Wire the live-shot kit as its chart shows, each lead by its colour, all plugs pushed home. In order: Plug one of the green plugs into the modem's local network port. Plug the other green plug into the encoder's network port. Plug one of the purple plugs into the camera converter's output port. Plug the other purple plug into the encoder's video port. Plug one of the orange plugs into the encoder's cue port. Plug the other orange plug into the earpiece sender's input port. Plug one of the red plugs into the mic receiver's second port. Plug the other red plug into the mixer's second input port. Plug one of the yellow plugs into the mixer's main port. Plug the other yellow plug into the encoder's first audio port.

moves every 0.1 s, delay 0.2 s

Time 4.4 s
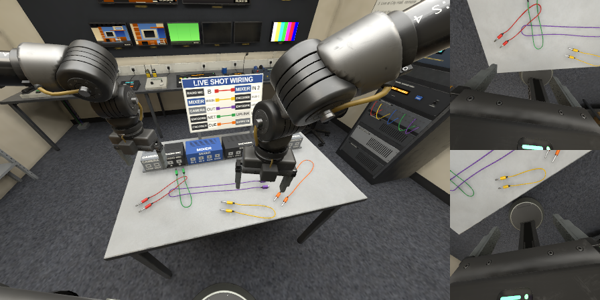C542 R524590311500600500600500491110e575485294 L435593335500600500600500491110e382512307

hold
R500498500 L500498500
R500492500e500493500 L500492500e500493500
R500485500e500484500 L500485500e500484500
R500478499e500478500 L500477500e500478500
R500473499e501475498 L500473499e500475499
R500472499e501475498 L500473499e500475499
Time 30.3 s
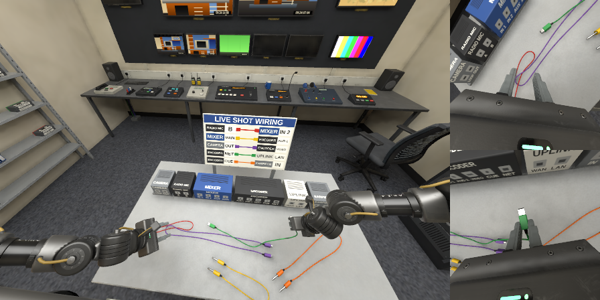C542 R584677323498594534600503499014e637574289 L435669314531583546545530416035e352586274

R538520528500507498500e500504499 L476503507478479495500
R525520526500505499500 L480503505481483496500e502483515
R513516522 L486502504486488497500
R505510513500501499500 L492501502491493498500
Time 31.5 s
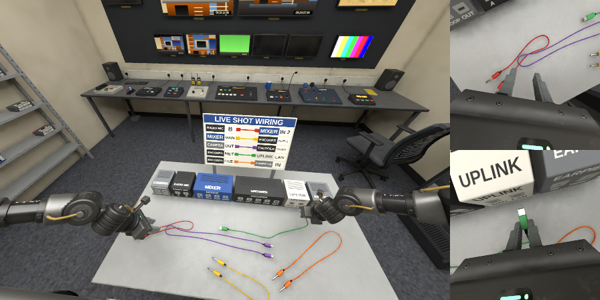C542 R599687337503594534599500490014e636577288 L425670317527593527571500430035e352575281

R501500508501499500500
R501500508
R501500508
R500500507
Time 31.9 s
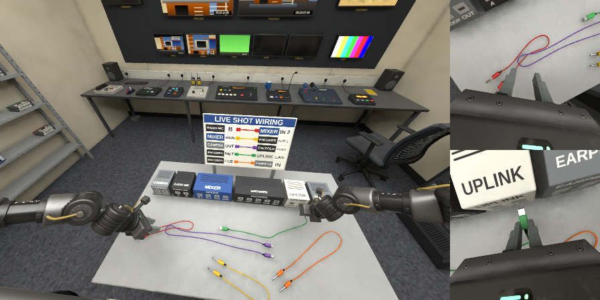C542 R599687340503594535600500490014e635578289 L424670317527593527571500430035e352575281

R500500507
R501500509
R502499511
R502499513
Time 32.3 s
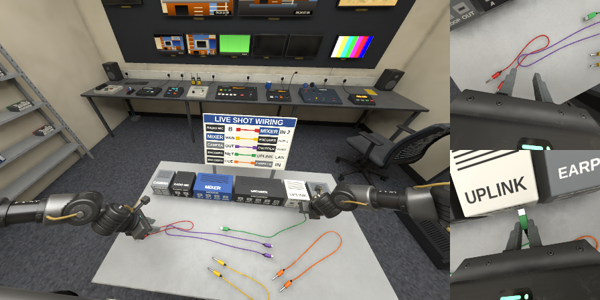C542 R599687343503594535600500491014e634578291 L425670317527593527571500430035e352575281

R502499515
R502499512
hold
R502499511
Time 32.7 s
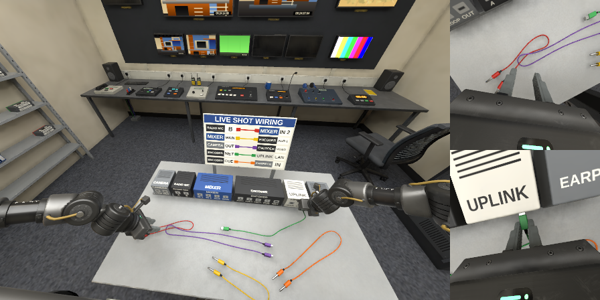C542 R600687346503594533600500491014e633578293 L425670317527593527571500430035e353575282

R501499511
hold
R501499511
R501499509
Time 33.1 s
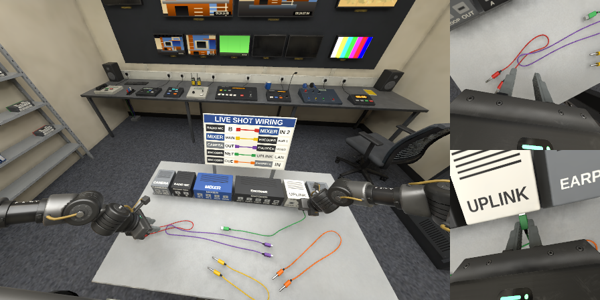C542 R600687346503594533600500491014e632578293 L425670317527593527571500430035e352575282

R501499510
R502499511
R502499512
hold
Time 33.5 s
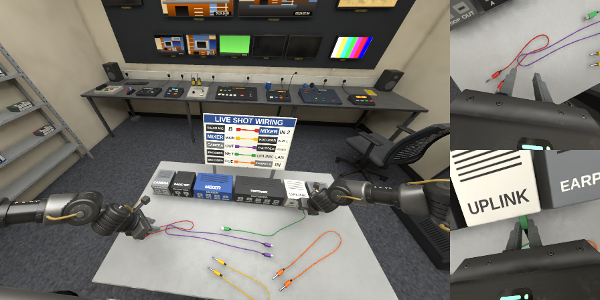C542 R600687347503594533600500491014e632578294 L425670317527593527571500430035e353575282

hold
R501500506e499498502
R500499502
R500499499
R500499498
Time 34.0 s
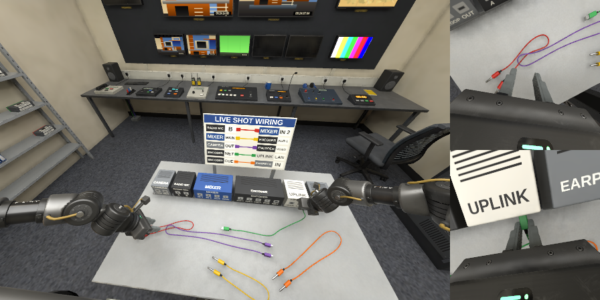C542 R600687346503594534600500491014e632577293 L425670317527593527571500430035e352575282

hold
hold
R500499498500500500518
hold
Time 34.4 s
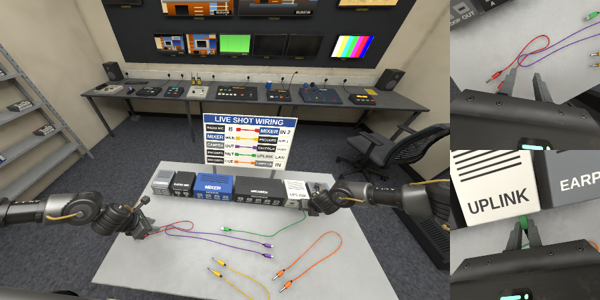C542 R600687345503594535600500490014e632578292 L424670317527593527571500430035e352575281

R500499498
hold
hold
hold
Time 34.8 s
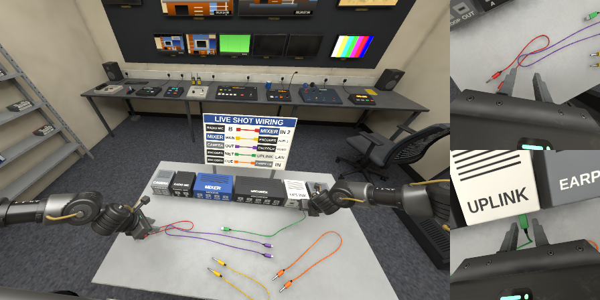C542 R600687345503594535600500490032e633577292 L425670317527593527571500430035e352575281

R499497498 L505500501500502500497
R499490493500499500500 L514501502500505500497
R498481486500497500500 L526502503500509499500
R496473477500495500500 L537504503501513499500
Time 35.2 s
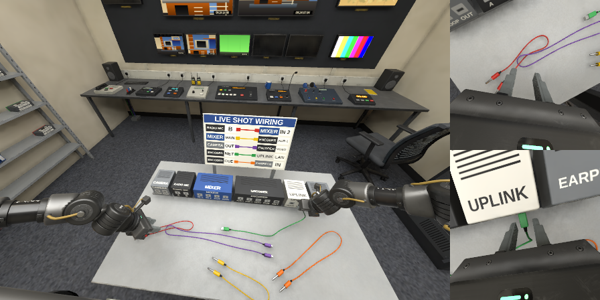C542 R600685344503594535600500491032e634576291 L427670317528593526569500428035e354576283

R493471466500490500503 L548505504501517500500
R490472456501483500500e525481472 L558506505501521500500e538518544
R488479449501476500500e526487465 L563506506500523499500e545516547
R486487445501471500500e526498456 L563506506500523499500e548514544
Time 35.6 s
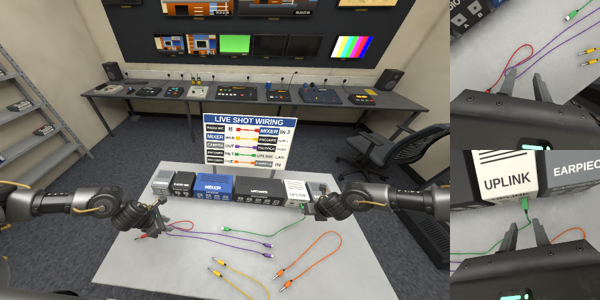C542 R597674331498593536600500505035e643569283 L445672319534592520551500414032e365583297

R485493447501470501500e523504456 L563505506501523499500e551513540
R486496453501472501500 L563506506501523499500e554513536
R489498463500477501500 L562508506500523499500e557511533
R492499474500483500500 L562511507500522498500e559510528
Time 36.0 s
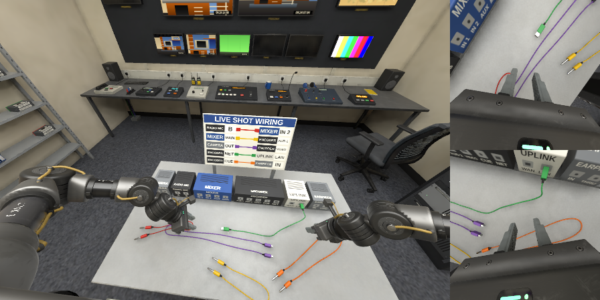C542 R591670311484593534590500543035e651569267 L471675322539592508520500402032e385589314

R495500485500490500500 L555516506500520498500
L545521504500516499500
L530523502500511500500
L516520501501506500500
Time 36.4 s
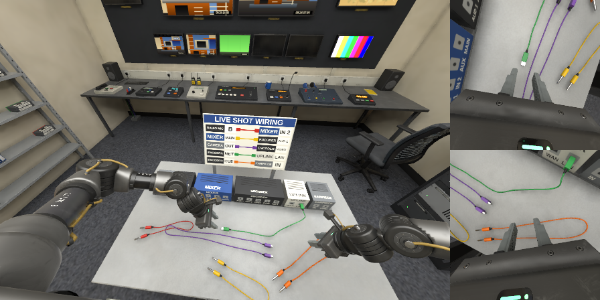C542 R589670303479593531582500557035e653569262 L493682324542591496492500400032e407594322

R499499499 L506515501
L501507500500501499500
hold
hold
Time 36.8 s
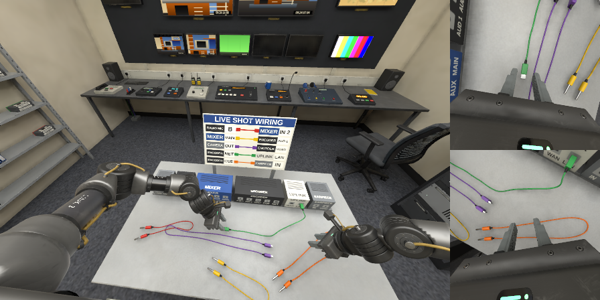C542 R589670303479593531582500557035e653569262 L498688324542591494486500401032e414598322

hold
R491501502500497501500 L497492499500498500503
R480502505500494500500 L491484499500496500500
R467503508500491500500 L477479498500492501500
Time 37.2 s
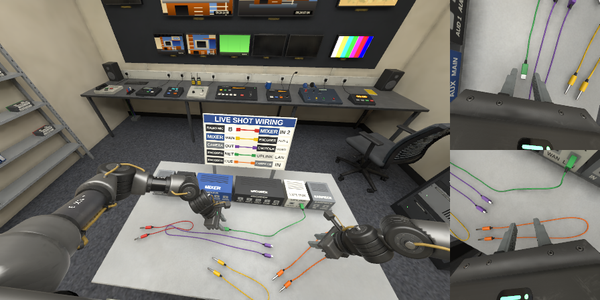C542 R586670303477593530580500559035e652569263 L497686324542590494487500401035e412597322

R456503511500488500500 L464479497500488501500e462485494
R445504513500485500500 L450481496500483501500e450486486
R438505515500483500500 L442485495500479501500e443487478
R436505516500483500500 L438490493500477501500e442489471
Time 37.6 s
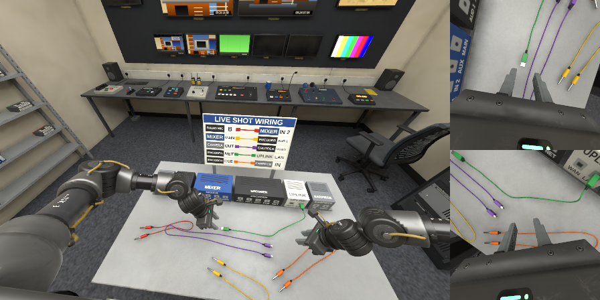C542 R571672307473593526571500571035e644574278 L484678323541591501503500400035e398592320

R435505515500482500500 L437492493499477501500
R436505515500482500500 L437492493499477501500
R436505515500482500500e443507544 L438492494499478501500
R437505515500482500500e441505539 L439493493499478501500
